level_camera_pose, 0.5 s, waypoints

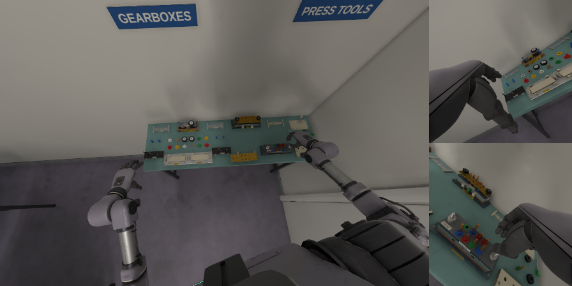R 457 819 322, -7 99 10, -26 -11 96, 20, tips 14 29 124, 22 64 125, 5 64 126, -11 40 66, -27 37 59. L -354 701 107, 1 97 23, 10 23 -97, 96, tips 15 12 123, 26 -105 124, 5 -106 125, -16 -106 122, -40 -102 103. Base. Camera 933, 0 93 36, 100 0 0
R614705331493599510474489596020t500500500i500500500m500500500r500500500l500500500 L411675277501597523510523403096t500500500i500500500m500500500r500500500l500500500 B500500500

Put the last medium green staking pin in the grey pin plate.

R648717343501600503527497596020l500500499
